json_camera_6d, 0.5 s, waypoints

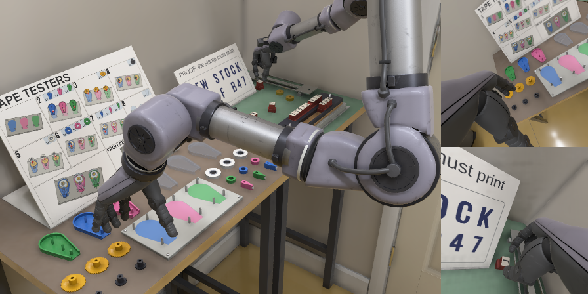R 136 -240 1689, -4 87 49, -39 -47 79, 14, tips 15 26 125, 22 67 126, 5 44 74, -11 40 66, -27 38 59. L -128 129 847, 20 88 43, 82 9 -56, 96, tips 15 12 123, 26 -105 124, 5 -106 125, -16 -106 122, -40 -102 103. Base. Camera 708, -2 -86 -51
{"right": {"position": [0.136, -0.240, 1.689], "rotation": [-0.919, 0.164, -0.359, -0.393, -0.466, 0.793], "gripper": 0.014, "thumb": [0.015, 0.026, 0.125], "index": [0.022, 0.067, 0.126], "middle": [0.005, 0.044, 0.074], "ring": [-0.011, 0.040, 0.066], "little": [-0.027, 0.038, 0.059]}, "left": {"position": [-0.128, 0.129, 0.847], "rotation": [0.535, -0.467, 0.704, 0.821, 0.093, -0.563], "gripper": 0.096, "thumb": [0.015, 0.012, 0.123], "index": [0.026, -0.105, 0.124], "middle": [0.005, -0.106, 0.125], "ring": [-0.016, -0.106, 0.122], "little": [-0.040, -0.102, 0.103]}, "base": [0.000, 0.000, 0.000]}

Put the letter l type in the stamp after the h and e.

{"right": {"position": [0.136, -0.238, 1.689], "rotation": [-0.918, 0.169, -0.358, -0.394, -0.469, 0.790], "gripper": 0.014, "thumb": [0.015, 0.027, 0.124], "index": [0.022, 0.067, 0.126], "middle": [0.005, 0.044, 0.074], "ring": [-0.011, 0.040, 0.066], "little": [-0.027, 0.038, 0.059]}, "left": {"position": [-0.128, 0.129, 0.847], "rotation": [0.535, -0.468, 0.703, 0.821, 0.093, -0.563], "gripper": 0.096, "thumb": [0.015, 0.012, 0.123], "index": [0.026, -0.105, 0.124], "middle": [0.005, -0.106, 0.125], "ring": [-0.016, -0.106, 0.122], "little": [-0.040, -0.102, 0.103]}, "base": [0.000, 0.000, 0.000]}
